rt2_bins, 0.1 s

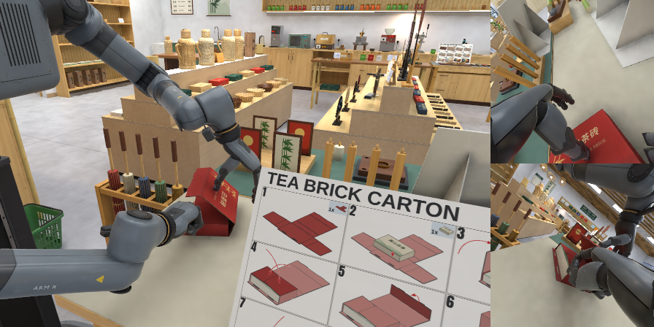R 422 95 21, 8 44 -89, 15 88 45, 0, tips 35 77 94, 29 108 121, 6 40 65, -13 38 60. L 514 197 95, -26 -5 -96, -94 -20 27, 83, tips 17 3 123, 28 -97 125, 6 -97 125, -17 -96 121. Base. Camera 690 -468 473, -21 89 -40, 97 23 1

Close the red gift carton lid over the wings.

0 128 124 131 129 128 127 255 128 128 128 128 128 128 128 128 128 128 128 128 126 128 127 128 128 128 35 128 128 128 128 128 128 128 128 128 128 128 128 128 128 128
